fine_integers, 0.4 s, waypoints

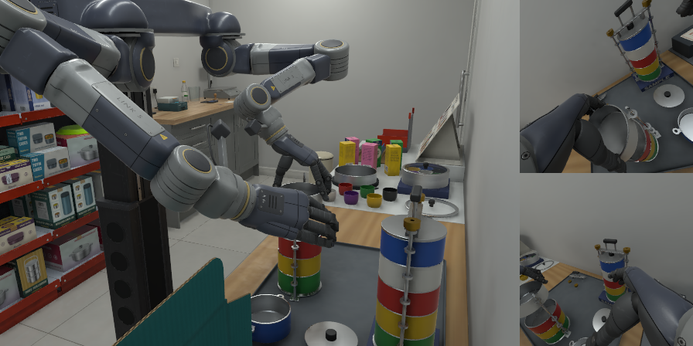R 447 -258 287, -8 71 -70, 98 20 9, 96, tips 15 -17 120, 21 112 122, 4 112 123, -12 112 118, -29 110 99. L 380 -6 250, 0 1 -100, -99 -15 0, 96, tips 15 13 122, 22 -106 124, 4 -101 125, -13 -98 122, -28 -104 102. Base. Camera 660 -882 575, -38 88 -29, 92 39 -2
44722,-25832,28705,-15313,-19553,-7371,9600,1491,-1717,12040,2090,11156,12159,363,11191,12254,-1249,11228,11848,-2853,10955,9876,38013,-563,24955,-23805,20397,26,9600,1530,1309,12241,2152,-10555,12429,394,-10094,12544,-1300,-9761,12190,-2798,-10412,10234,0,0,0

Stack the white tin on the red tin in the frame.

44726,-25833,28710,-15313,-19556,-7371,9600,1486,-1745,11984,2086,11152,12161,368,11119,12192,-1244,11208,11851,-2852,10964,9894,38052,-640,19621,-23937,20330,-54,8602,1631,-1691,12641,2036,-8882,12876,389,-9133,12604,-1235,-9433,12221,-2795,-10432,10259,10,-4,-1
